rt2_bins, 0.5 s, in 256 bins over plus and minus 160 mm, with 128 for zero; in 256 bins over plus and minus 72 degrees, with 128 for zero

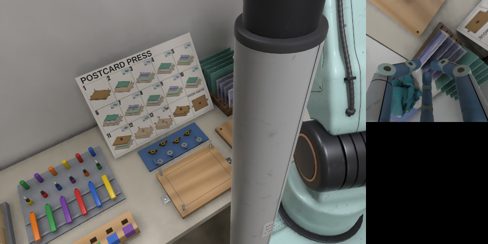R 462 -160 976, -1 1 -100, 97 24 -1, 17, tips 0 -20 146, 13 7 146, -13 7 146. Base. Camera -150 318 1559, 63 -22 -75, -42 -90 -8

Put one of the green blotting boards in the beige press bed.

0 189 129 102 128 128 117 243 128 134 127 124 125 126 132 125 126 128 128 128
